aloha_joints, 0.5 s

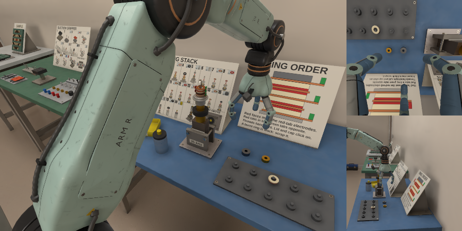R joints 12 23 82 2 64 -73, 520 -114 176, 0 -1 -100, 50 87 -1, 97, tips 0 -61 147, 46 27 147, -48 27 147. Torso joints 161. Base. Camera -42 -220 559, 66 50 -57, 55 -83 -8
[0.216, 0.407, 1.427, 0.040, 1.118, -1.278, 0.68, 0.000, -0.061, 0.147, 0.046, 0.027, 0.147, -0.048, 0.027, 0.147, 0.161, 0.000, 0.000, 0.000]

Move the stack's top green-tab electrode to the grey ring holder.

[0.157, 0.299, 1.282, 0.026, 1.373, -1.208, 0.40, 0.000, -0.044, 0.146, 0.026, 0.015, 0.133, -0.028, 0.016, 0.134, 0.161, 0.000, 0.000, 0.000]
